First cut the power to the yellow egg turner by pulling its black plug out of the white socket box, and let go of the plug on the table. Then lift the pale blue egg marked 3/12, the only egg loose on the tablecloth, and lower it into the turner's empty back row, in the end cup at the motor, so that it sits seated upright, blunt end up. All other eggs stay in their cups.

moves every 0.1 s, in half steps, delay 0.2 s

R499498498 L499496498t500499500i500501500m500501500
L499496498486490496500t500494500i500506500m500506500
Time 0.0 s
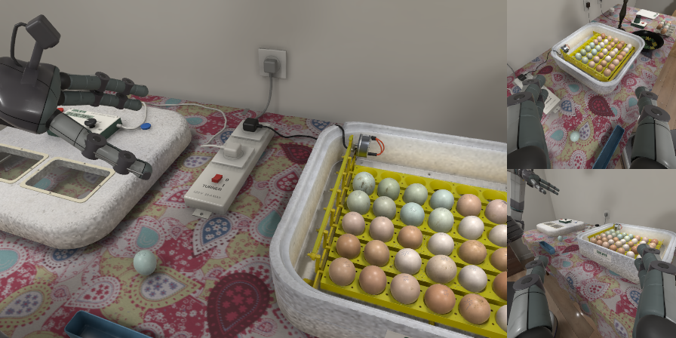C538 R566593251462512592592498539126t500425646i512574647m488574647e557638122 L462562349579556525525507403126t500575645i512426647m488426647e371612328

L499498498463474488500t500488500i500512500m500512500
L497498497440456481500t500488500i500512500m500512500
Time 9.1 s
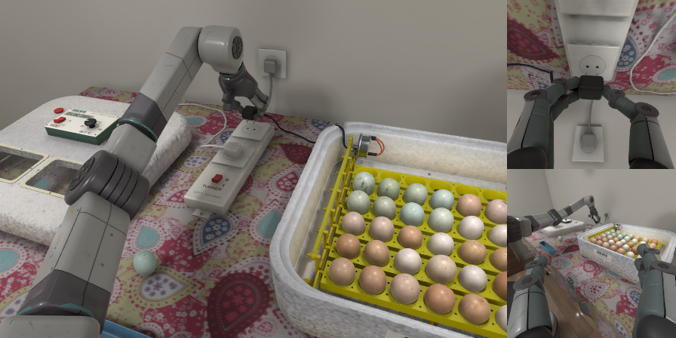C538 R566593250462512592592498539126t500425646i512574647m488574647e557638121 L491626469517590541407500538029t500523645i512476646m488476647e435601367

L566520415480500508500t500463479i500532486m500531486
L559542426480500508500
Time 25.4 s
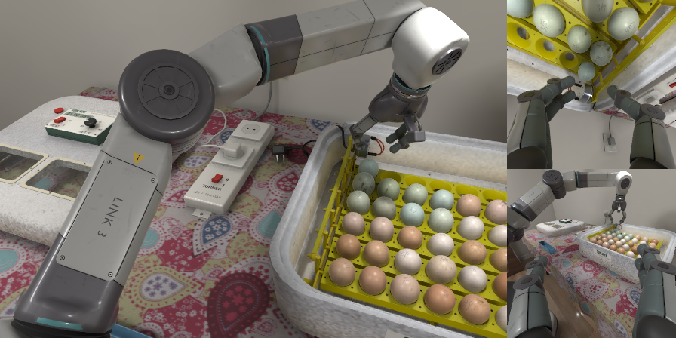C538 R566593250462512592592498539126t500425646i512574647m488574647e557638122 L554608402491594534401495487046t500532645i512468647m488468647e470555349

L495448470
L496476487
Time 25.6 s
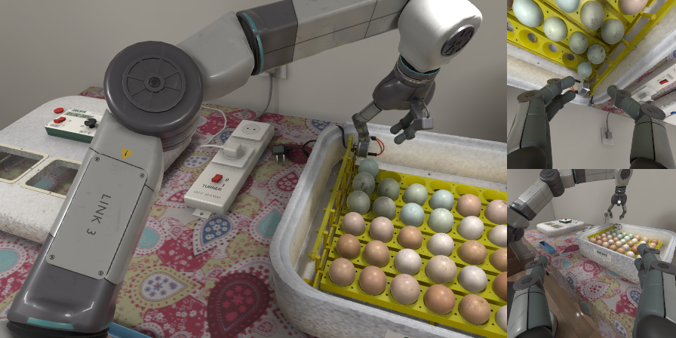C538 R566593251462512592592498539126t500425646i512574647m488574647e557638122 L553600397491594534401495487046t500532645i512468647m488468647e469552347

hold
L498496499
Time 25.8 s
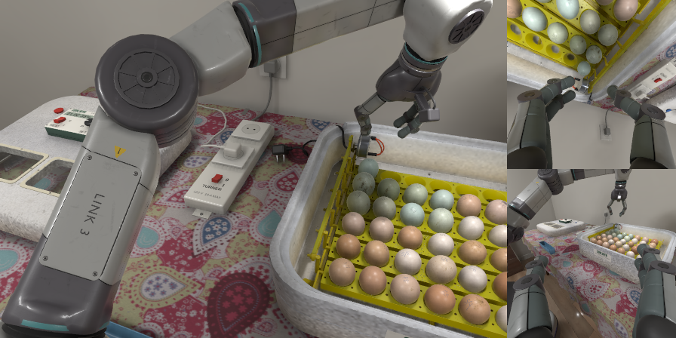C538 R566593250462512592592499539126t500425646i512574647m488574647e557638122 L553595395491594534401495487046t500532645i512468647m488468647e468550346

hold
hold
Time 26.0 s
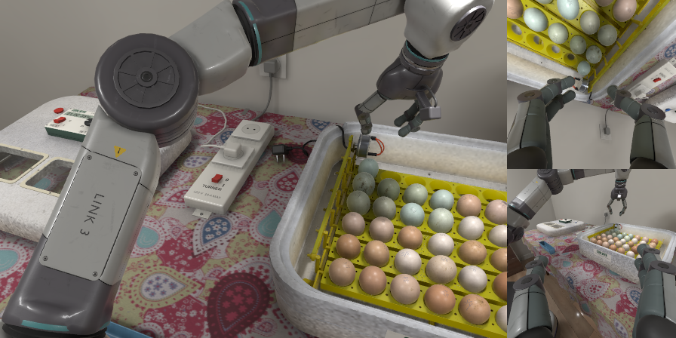C538 R566593251462512592592499539126t500425646i512574647m488574647e557638122 L553595395491594534401495487046t500532645i512468647m488468647e468549346

L498498499
hold
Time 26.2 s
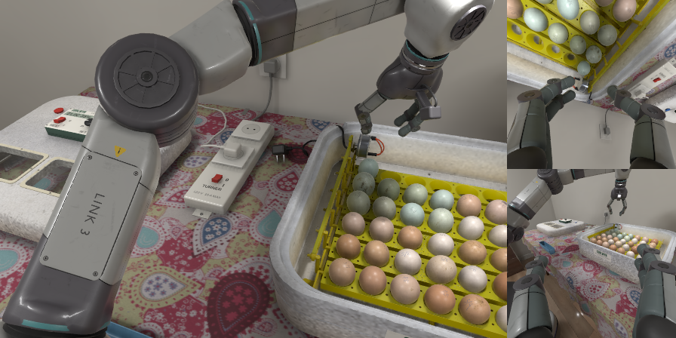C538 R566593251462512592592499539126t500425646i512574647m488574647e557638122 L553595395491594534401495487046t500532645i512468647m488468647e468549346

hold
L498498499
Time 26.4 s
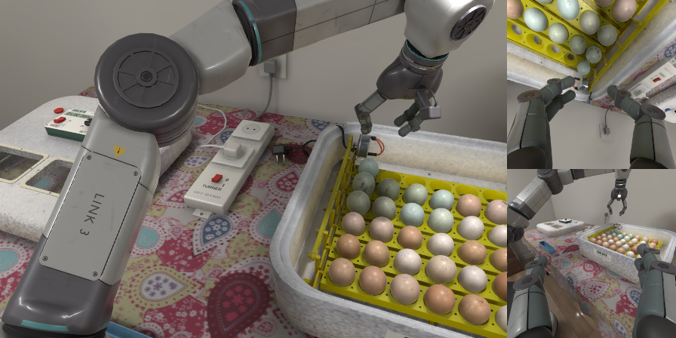C538 R566593250462512592592498539126t500425646i512574647m488574647e557638122 L553595395491594534401495487046t500532645i512468647m488468647e468549345

hold
hold
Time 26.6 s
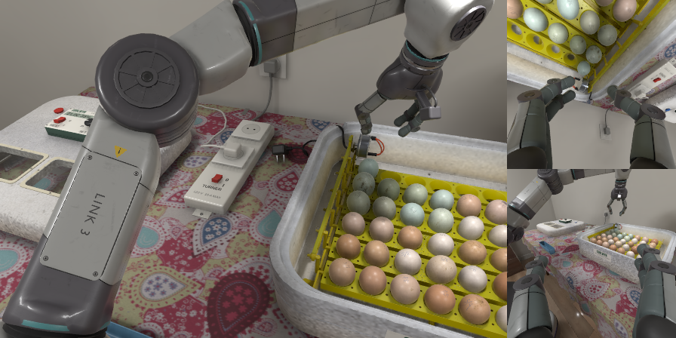C538 R566593251462512592592499539126t500425646i512574647m488574647e557638122 L553595395491594534401495487046t500532645i512468647m488468647e468549346

hold
hold
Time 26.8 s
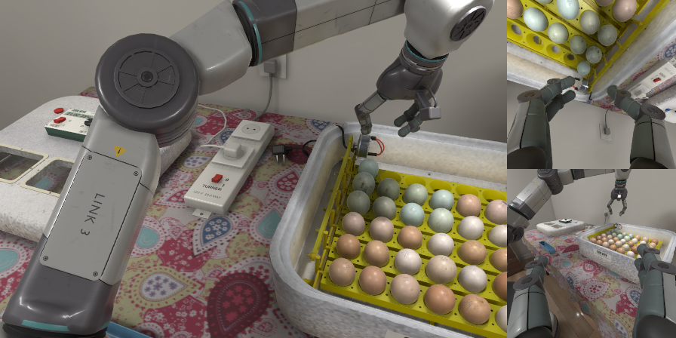C538 R566593250462512592592499539126t500425646i512574647m488574647e557638122 L553595395491594534401495487046t500532645i512468647m488468647e468549346

hold
hold
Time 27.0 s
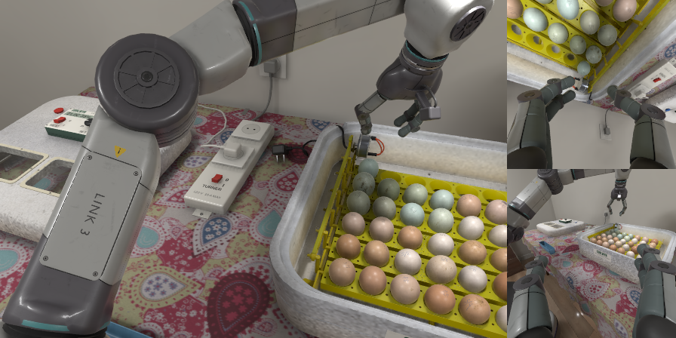C538 R566593250462512592592499539126t500425646i512574647m488574647e557638122 L553595395491594534401495487046t500532645i512468647m488468647e468549346

hold
hold
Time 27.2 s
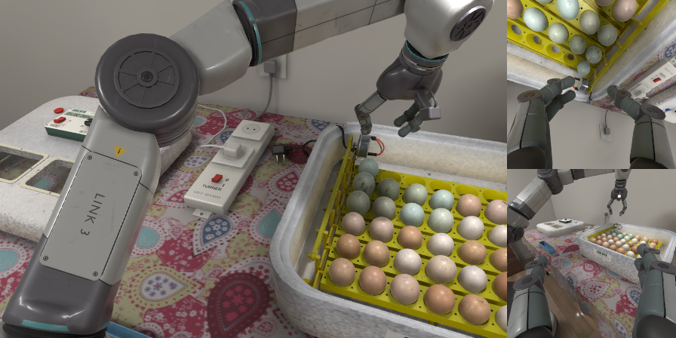C538 R566593250462512592592499539126t500425646i512574647m488574647e557638122 L553595395491594534401495487046t500532645i512468647m488468647e468549346

done
